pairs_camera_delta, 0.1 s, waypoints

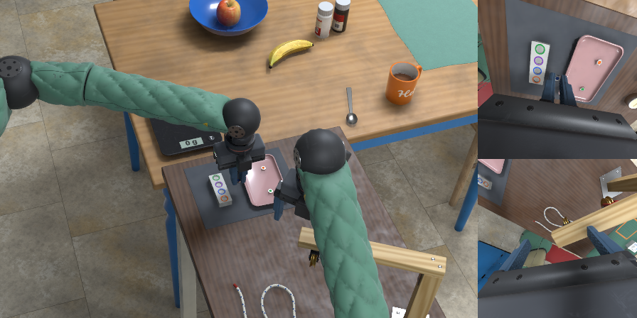R 131 126 1514, -3 65 76, 89 36 -27, 110. L -1 45 1886, -2 64 77, 95 -23 22, 10. Camera 1518, 3 -64 -76

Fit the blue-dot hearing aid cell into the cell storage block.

R: position x=+1 y=+0 z=+1 | L: position x=-33 y=+13 z=-7 rotation rx=-0.1 ry=-0.7 rz=+0.0 grip=-3
